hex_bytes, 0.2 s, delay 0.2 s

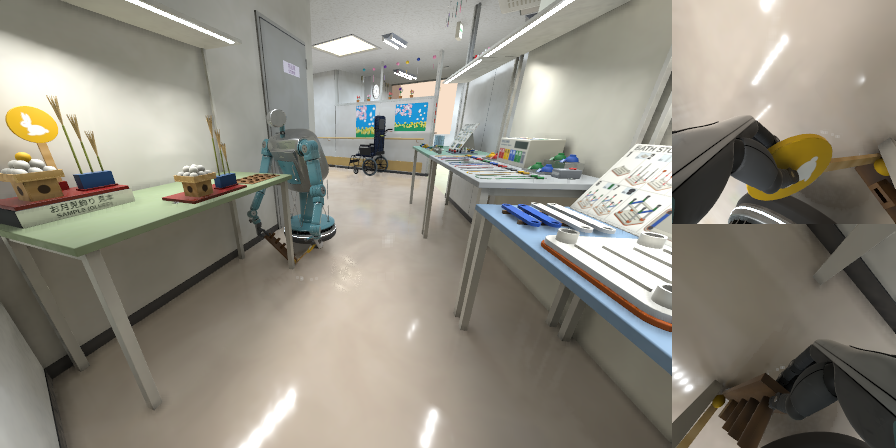R -576 820 1827, 84 47 -28, -42 88 22, 6, tips 14 33 124, 20 53 126, 4 55 125. L -182 826 1657, -51 54 67, -72 -69 2, 4, tips 14 -35 125, 21 -53 126, 4 -54 125. Base. Camera 1036, -1 37 93, 100 1 0

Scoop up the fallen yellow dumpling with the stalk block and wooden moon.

8027FC804800800800FFF8008008008008008008008008007F68037FD7F98017F8FFF800800800800800800800800800800800800
